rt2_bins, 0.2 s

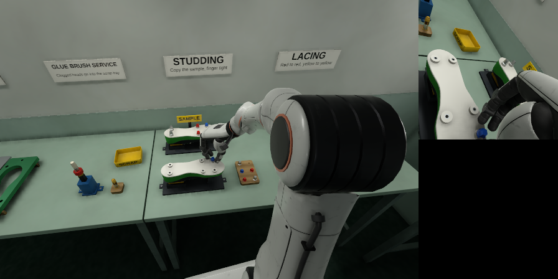R 582 -7 145, 1 -1 -100, 81 59 0, 22, tips 22 45 177, 33 88 178, 8 88 178, -14 57 94, -30 56 84. Base. Camera 23 138 761, 73 -17 -67, -22 -97 0

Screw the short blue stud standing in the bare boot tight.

0 128 128 128 128 128 193 220 128 130 128 128 125 128 128 126 128 128 128 128 128 128 128 128 128 128
